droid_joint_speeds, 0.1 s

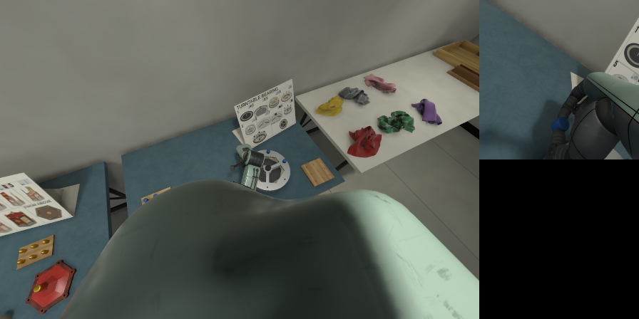R joints 42 -4 109 18 -73 -29, 461 -242 845, 0 1 -100, 97 -23 0, 6, tips 22 38 128, 24 72 130, 8 54 76, -14 52 67. Torso joints 717. Base. Camera 87 -30 1678, 41 -22 -89, -47 -88 0

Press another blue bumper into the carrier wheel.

[0.36, 0.20, -0.21, 0.07, -0.03, -0.10, 1.00, 0.000, 0.000, 0.000, 0.000, 0.000, 0.000, 0.000, 0.000, 0.000, 0.000, 0.000, 0.000, 0.000, 0.000, 0.000, 0.00]
